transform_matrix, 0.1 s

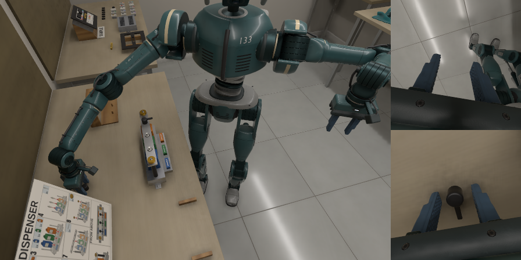R 549 -472 838, 0 0 -100, 92 40 0, 46. L 261 408 1110, -1 0 -100, -1 -100 0, 46. Base. Camera 876 94 1687, -64 -18 -74, -25 97 -2
right matrix: -0.400 0.917 -0.005 0.549 0.917 0.400 -0.001 -0.472 0.001 -0.004 -1.000 0.838; gripper: 0.046
left matrix: 1.000 -0.005 -0.006 0.261 -0.005 -1.000 -0.003 0.408 -0.006 0.003 -1.000 1.110; gripper: 0.046
base: 0.000 0.000 0.000

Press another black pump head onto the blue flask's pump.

right matrix: -0.399 0.917 -0.005 0.548 0.917 0.399 -0.002 -0.472 0.000 -0.005 -1.000 0.838; gripper: 0.016
